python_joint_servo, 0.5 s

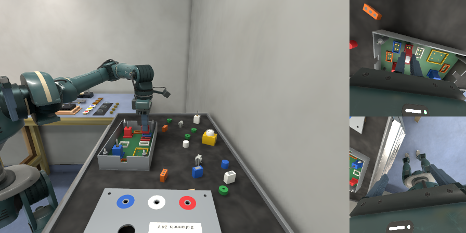R joints 127 7 -81 97 -52 97 -85, 284 52 1300, 0 0 -100, 0 -100 0, 110. L joints 58 111 -49 118 -76 94 -125, 273 486 1149, 0 1 -100, 69 -72 -1, 14. Torso joints 494. Base. Camera 799 80 1457, -63 69 -37, 73 68 3
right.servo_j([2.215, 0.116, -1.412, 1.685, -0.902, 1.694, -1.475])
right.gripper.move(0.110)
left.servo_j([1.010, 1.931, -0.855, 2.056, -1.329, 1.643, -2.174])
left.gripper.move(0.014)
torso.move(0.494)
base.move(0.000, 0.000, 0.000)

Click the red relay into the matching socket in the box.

left.servo_j([0.990, 1.943, -0.936, 2.080, -1.366, 1.547, -2.189])
left.gripper.move(0.006)
